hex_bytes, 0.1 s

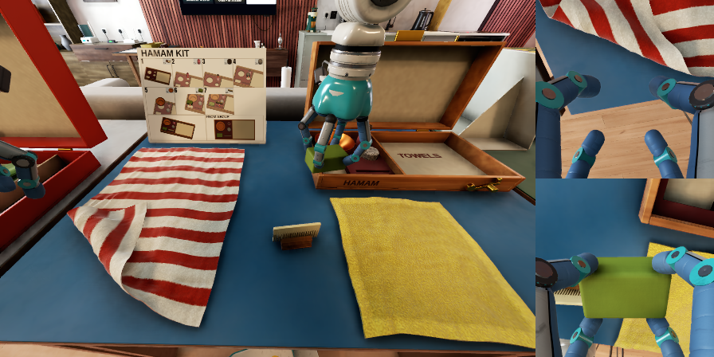R 111 185 278, -1 100 0, 83 1 -56, 59, tips 0 -36 123, 37 0 123, 0 36 123, -37 0 123. L -312 153 130, 0 100 0, 85 0 53, 55, tips 0 34 123, 34 0 123, 0 -34 123, -34 0 123. Base. Head -14 42. Camera 324, 0 67 74, 100 0 0

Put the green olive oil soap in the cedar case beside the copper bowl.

9277F883A7F680587CA568008008008008008008008008008008008008008008008008008008F3800800800800800800800800800800800800800800800800800
